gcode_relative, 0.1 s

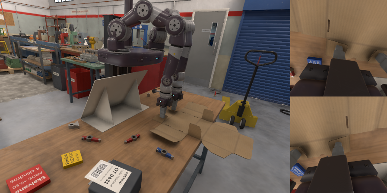R 314 -72 30, -1 -1 -100, -1 -100 1, 0. L 315 76 30, 1 0 -100, 0 -100 0, 0. Base. Camera 699 -810 463, -54 76 -36, 80 60 7

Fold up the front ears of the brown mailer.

T1 G91 G1 X0.0 Y-18.1 Z9.6 A0.0 B0.0 C0.0 S0.3
T2 G91 G1 X0.5 Y18.0 Z9.6 A0.0 B0.0 C0.0 S0.2
